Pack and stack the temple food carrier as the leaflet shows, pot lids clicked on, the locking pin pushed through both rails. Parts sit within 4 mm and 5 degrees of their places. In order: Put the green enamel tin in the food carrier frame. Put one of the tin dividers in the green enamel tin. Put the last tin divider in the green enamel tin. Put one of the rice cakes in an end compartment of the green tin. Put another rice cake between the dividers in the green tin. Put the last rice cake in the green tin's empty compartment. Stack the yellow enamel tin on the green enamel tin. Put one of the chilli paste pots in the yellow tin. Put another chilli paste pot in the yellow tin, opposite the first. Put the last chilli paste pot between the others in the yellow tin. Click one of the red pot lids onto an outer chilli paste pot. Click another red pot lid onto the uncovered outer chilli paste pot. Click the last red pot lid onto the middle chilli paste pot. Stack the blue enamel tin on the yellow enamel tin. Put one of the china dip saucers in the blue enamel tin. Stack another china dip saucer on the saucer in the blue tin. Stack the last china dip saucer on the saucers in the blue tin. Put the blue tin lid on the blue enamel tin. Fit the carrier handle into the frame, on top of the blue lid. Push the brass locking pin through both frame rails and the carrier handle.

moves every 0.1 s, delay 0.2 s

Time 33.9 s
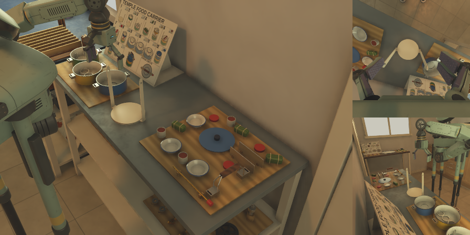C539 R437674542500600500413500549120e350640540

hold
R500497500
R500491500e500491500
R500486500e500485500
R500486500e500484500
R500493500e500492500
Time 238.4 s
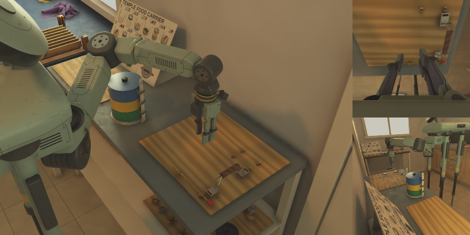C539 R527703475499600500557500418038e448647518

R535515464500498499500e543505482
R528512471
R520508480500499499500
R511504490
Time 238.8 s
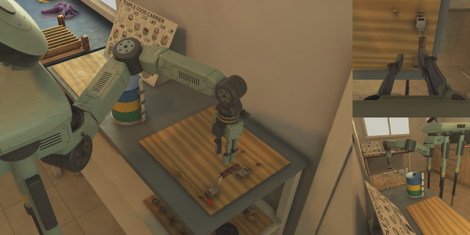C539 R541710459499600500559501420038e467649510

hold
R500500500
hold
R500501500
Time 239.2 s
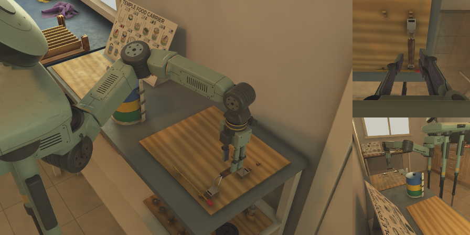C539 R544711457500600500560500420038e470649509

R501508501
R501516501499500500500
R500521500
R500522500
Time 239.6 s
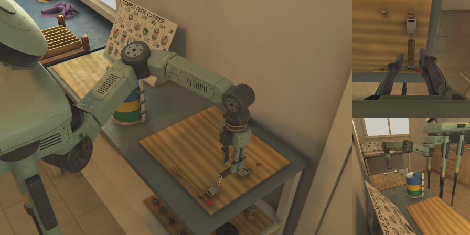C539 R544714457500600500560500420038e470651509

R500518500
R500514500
R499507500
R500502500
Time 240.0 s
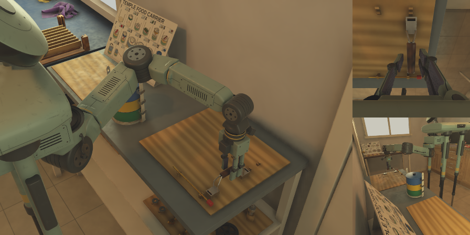C539 R544722457500600499560499420038e471655510

R500500500
R500500500500500500474
hold
hold
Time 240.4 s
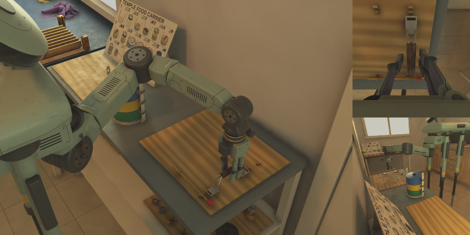C539 R544722457500600499560499420037e471655510

hold
hold
hold
hold
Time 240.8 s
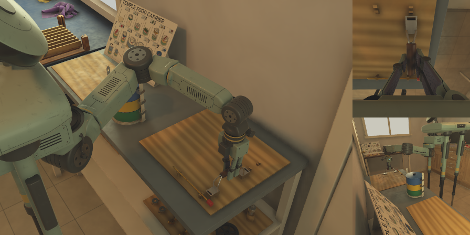C539 R544722457500600499560499420019e471655510

hold
R500491500500500500504
R500480500
R499469501500501500500
R496464504500502500500
